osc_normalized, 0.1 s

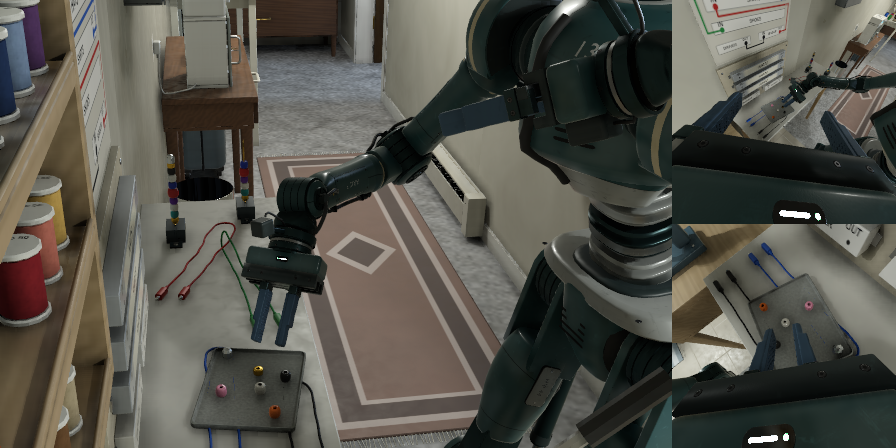R 483 -83 74, 39 56 -73, 82 -57 -1, 25. L 339 227 485, 46 -77 -43, -88 -48 -9, 110. Base. Camera 701 879 719, -28 -86 -43, -95 30 2

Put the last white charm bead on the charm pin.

[0.005, 0.014, -0.011, 0.000, 0.003, 0.011, 0.55, 0.000, 0.000, 0.000, 0.000, 0.000, 0.000, -1.00, 0.000, 0.000, 0.000]
